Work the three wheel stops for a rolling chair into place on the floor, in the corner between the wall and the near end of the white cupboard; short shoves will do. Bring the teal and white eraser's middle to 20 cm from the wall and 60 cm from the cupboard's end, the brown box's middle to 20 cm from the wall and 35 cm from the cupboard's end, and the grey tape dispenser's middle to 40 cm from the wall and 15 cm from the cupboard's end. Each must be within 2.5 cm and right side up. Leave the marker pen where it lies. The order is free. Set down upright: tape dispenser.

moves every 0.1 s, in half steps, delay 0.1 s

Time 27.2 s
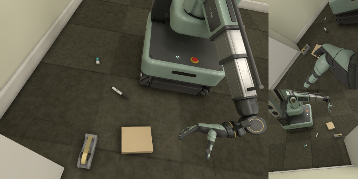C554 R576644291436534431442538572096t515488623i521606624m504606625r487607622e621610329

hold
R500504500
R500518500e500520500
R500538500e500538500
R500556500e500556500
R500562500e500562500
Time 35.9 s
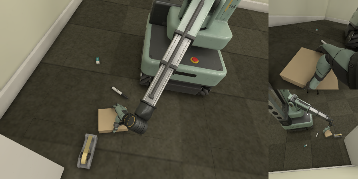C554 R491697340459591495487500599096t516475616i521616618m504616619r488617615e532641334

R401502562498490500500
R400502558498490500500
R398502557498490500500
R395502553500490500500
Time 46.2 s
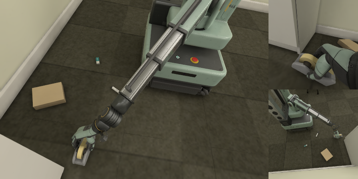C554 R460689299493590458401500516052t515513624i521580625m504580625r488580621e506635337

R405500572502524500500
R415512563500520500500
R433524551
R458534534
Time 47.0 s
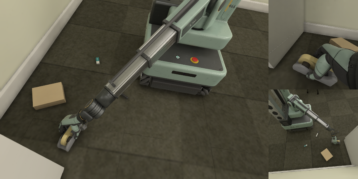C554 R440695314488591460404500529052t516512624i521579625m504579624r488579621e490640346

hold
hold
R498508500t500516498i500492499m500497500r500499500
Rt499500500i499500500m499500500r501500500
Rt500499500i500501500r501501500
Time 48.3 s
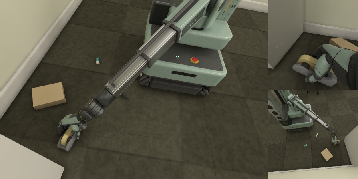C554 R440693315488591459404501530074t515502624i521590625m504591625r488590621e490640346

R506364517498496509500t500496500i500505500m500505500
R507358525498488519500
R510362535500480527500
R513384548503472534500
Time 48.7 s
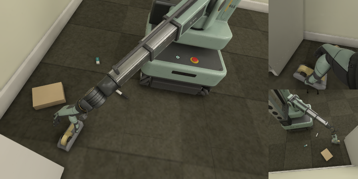C554 R441673318484590458404495526086t515496624i521597625m504597625r488598621e493624350

R513406561506468538500
R514434573510466539500
R513452581512464538500
R513472589516464535500
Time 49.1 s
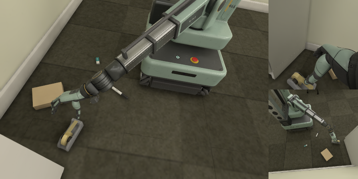C554 R443658327474587458404475509086t515496624i521597625m504597625r488598621e500615363

R516486595519464533500
R515496599523464530500
R514504603525464529500
R514508603526464527500
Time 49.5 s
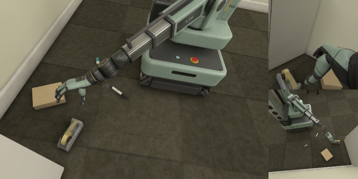C554 R445655342466586462410459486086t515496624i521597625m504597625r488598621e504615380

R515510605528464527500
R515510607530464524500
R515510607530464524500
R517512609531464522500
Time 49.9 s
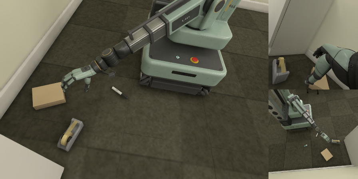C554 R447657359460586468422450462086t515496624i521597625m504597625r488598621e507617398

R518512611531464522500
R516510613533464519500
R515512615533464519500
R515512617532462518500
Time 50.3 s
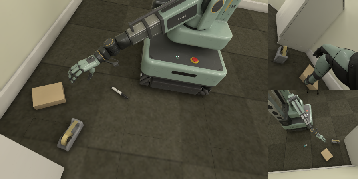C554 R449658377456586474438450439086t515496624i521597625m504597625r488598621e508617415

R515512617532462516500
R516512619534462513500
R516514619533462511500
R516518619535462511500
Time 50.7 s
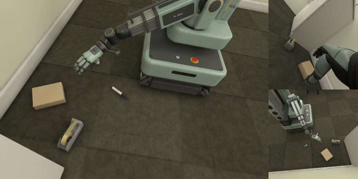C554 R452660396453586480457458420086t515496624i521597625m504597625r488598621e507617432

R514520620535460509500
R513524618534460505500
R513526618533458503500
R513532616531458500500
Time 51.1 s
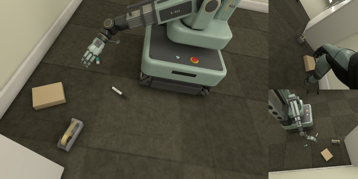C554 R455664415452587485479472406086t515496624i521597625m504597625r488598621e505615448

R510536614530456498500
R510540610529456494500
R507546609527456490500
R507560607523458485500
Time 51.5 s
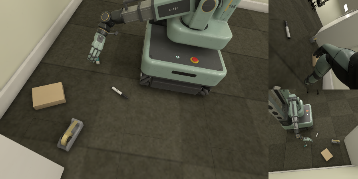C554 R457670433457589488502488401086t515496624i521597625m504597625r488598621e499616462

R506574605519464482500
R506584595514474481500
R505586581508486482500
R502568557505494485500
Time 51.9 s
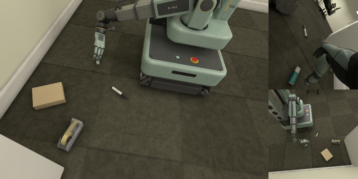C554 R459682450467594489520496402086t515496624i521597625m504597625r488598621e490622475

R501546534
hold
R499508506
R498500500500502500500
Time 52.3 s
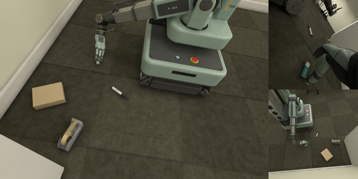C554 R460689456472596490522496402086t515496624i521597625m504597625r488598621e486629481

hold
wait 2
R500500500
R500502500t500501500r500499500
R493520495i500499500m500499500
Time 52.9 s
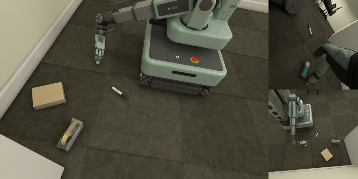C554 R460689456472596490521496402086t515496624i521597625m504597625r488598621e486630481

R488540490500498500500
R486554491
R488556492
R491542496
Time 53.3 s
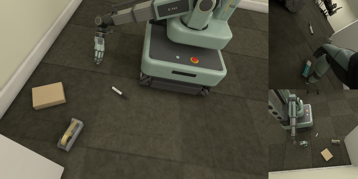C554 R458694455472596490521496402084t515497624i521596625m504596625r488597621e484634480

R495528497
R498514498
hold
hold
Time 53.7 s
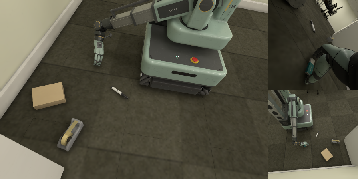C554 R457700454472596490522496402084t515497624i521596625m504596625r488597621e483639480

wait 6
Rt500504500i500497500m500497500r500496500
Rt500508500i500493500m500493500r500492500
Rt500510500i500491500m500490500r500490500
R500498500t500511500i500490500m500489500r500489500
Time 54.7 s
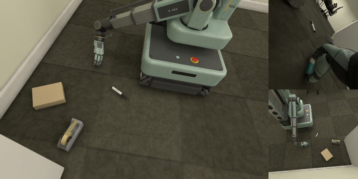C554 R457700454472596490522496402074t515502624i521591625m504592625r488591621e483640480

Rt500512500i500489500m500489500r500489500
Rt500512500i500489500m500489500r500489500
Rt500501500i501500500m500501500r500496500
Rt501506500i500499500m500501500
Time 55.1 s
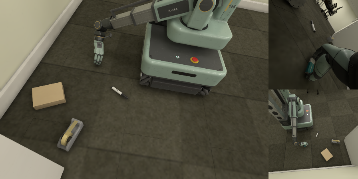C554 R457700454472596490522496402058t515509624i521582626m504581626r488578621e483639480

Rt501511499i500497499m500500499
Rt501512499i499494499m500497499
R500492500t500512499i499492499m500495499
R500480500i500491500m500494500r500498500
R500466500
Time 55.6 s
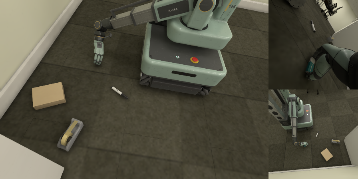C554 R457700454472596490522496402057t515511624i521584625m504583625r488578621e483639480

R500454500i500490500m501498500
R500458500
R500470500
hold
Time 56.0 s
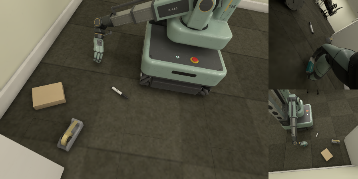C554 R457694454472596490522496402054t514512624i522584626m504578625r488577621e483634480

Rt502511499m500501500
hold
hold
R473498489500502500500
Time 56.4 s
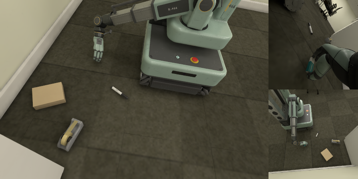C554 R457693454472596490522496402054t515512624i522584626m504579625r488577621e483633480

R444498479
R413498466500506500500
R393498458500510500500
R382498454500514500500
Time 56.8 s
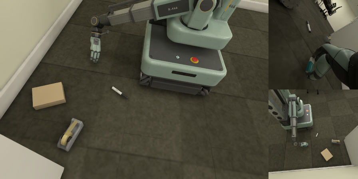C554 R451693452472596490521496402054t515512624i522584626m504579625r488577621e477633478

R377498451500516500500
R376498449500516500500
R376498449500516502500
R374498449500516502500
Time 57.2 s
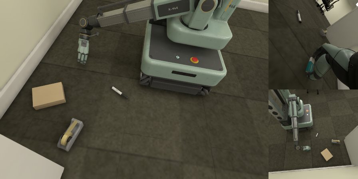C554 R432693445472596492513496401054t515512624i522584626m504579625r488577621e461634472

R379502452500514502500t502511499i498489499
R395512459
R415526467500506500500
R446536479
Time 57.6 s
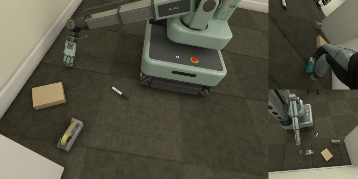C554 R412693437471596495505496400054t515512624i521584626m504579625r488577621e445635465

R471540488
R489530496
R498516498
hold
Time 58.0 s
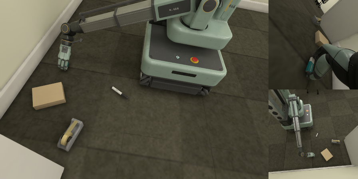C554 R405699435472596495504496400054t516512624i521584626m504579625r488577621e438641463

R502502500500500502500
hold
hold
hold
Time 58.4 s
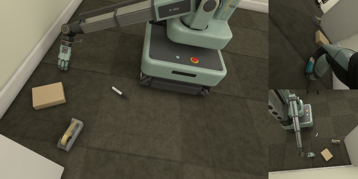C554 R405700435471596495504496400054t516512624i521584625m504578624r488577621e438641463

R500502500t500506500i499495500
Rt499500500i500499500m500499500
Rt500499500i500501500m500501500r500501500
hold
